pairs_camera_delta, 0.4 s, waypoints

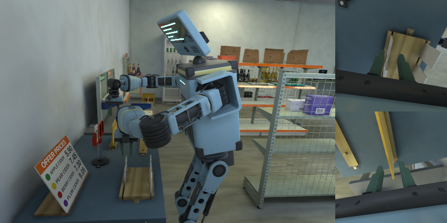R -365 17 1468, -5 96 27, -99 -2 -12, 35. L -205 207 1075, -4 94 35, 99 1 10, 30. Base. Camera 619, 4 -96 -26

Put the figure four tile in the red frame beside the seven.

R: position x=+0 y=+0 z=+0 | L: position x=-5 y=+39 z=+15 rotation rx=+0.3 ry=+0.4 rz=+0.3 grip=-8
